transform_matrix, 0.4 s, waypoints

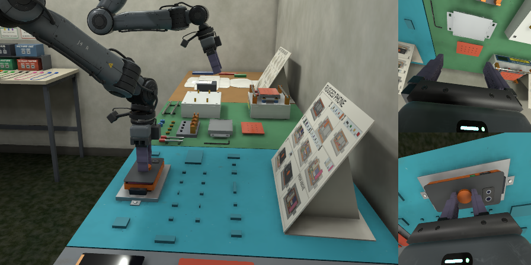R 93 -243 57, 0 0 -100, 0 100 0, 33. L 276 248 256, 34 0 -94, 0 100 0, 94. Base. Camera 311 -1169 458, -7 95 -31, 100 8 1
right matrix: -1.000 0.001 0.004 0.093 0.001 1.000 -0.001 -0.243 -0.004 -0.001 -1.000 0.057; gripper: 0.033
left matrix: -0.939 0.003 0.344 0.276 0.003 1.000 -0.001 0.248 -0.344 0.000 -0.939 0.256; gripper: 0.094
base: 0.000 0.000 0.000

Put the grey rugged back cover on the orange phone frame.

right matrix: -1.000 0.001 0.004 0.093 0.001 1.000 0.000 -0.243 -0.004 0.000 -1.000 0.049; gripper: 0.001
left matrix: -0.939 0.003 0.344 0.276 0.003 1.000 -0.002 0.248 -0.344 -0.001 -0.939 0.256
